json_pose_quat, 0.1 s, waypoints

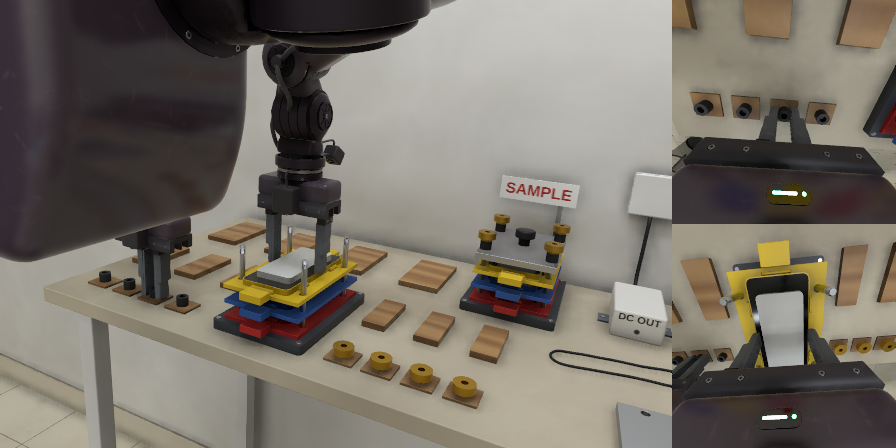R 429 3 88, 0 0 -100, 0 -100 0, 67. L 352 208 18, 0 0 -100, 1 -100 0, 17. Base. Camera -201 -371 354, 86 43 -28, 46 -89 6
{"right": {"position": [0.429, 0.003, 0.088], "rotation": [0.002, 1.000, 0.002, 0.001], "gripper": 0.067}, "left": {"position": [0.352, 0.208, 0.018], "rotation": [0.000, 1.000, 0.003, 0.000], "gripper": 0.017}, "base": [0.000, 0.000, 0.000]}

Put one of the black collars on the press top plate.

{"right": {"position": [0.428, 0.002, 0.098], "rotation": [-0.001, 1.000, 0.002, 0.001]}, "left": {"rotation": [0.000, 1.000, 0.002, -0.001], "gripper": 0.000}}
